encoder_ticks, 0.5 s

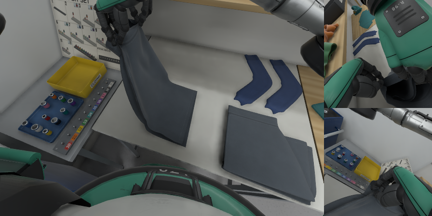R joints 92 12 -75 91 87 -59 1, 433 182 1099, 3 14 -99, 22 97 14, 0, tips 13 44 123, 23 56 126, 3 59 127, -12 48 120, -28 50 109. L joints 99 36 -78 68 113 -90 -58, 552 153 1099, 0 15 -99, 6 99 15, 0, tips 20 -48 121, 23 -59 127, 4 -49 122, -12 -50 121, -28 -51 110. Torso joints 282. Base. Head 8 55. Camera 107 10 1319, 49 8 -87, 14 -99 -1
3099,2186,1195,3085,3037,1371,2065,0,13,44,123,23,56,126,3,59,127,-12,48,120,-28,50,109,3176,2458,1158,2820,3332,1021,1386,0,20,-48,121,23,-59,127,4,-49,122,-12,-50,121,-28,-51,110,282,0,0,2048,2138,2674

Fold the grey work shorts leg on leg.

3040,2291,1196,3183,3022,1406,2042,0,20,76,104,19,33,115,5,43,119,-11,46,119,-28,50,109,3151,2423,1143,2848,3292,1071,1436,0,20,-75,105,19,-35,116,5,-45,120,-12,-50,121,-27,-51,110,282,0,0,2048,2137,2673
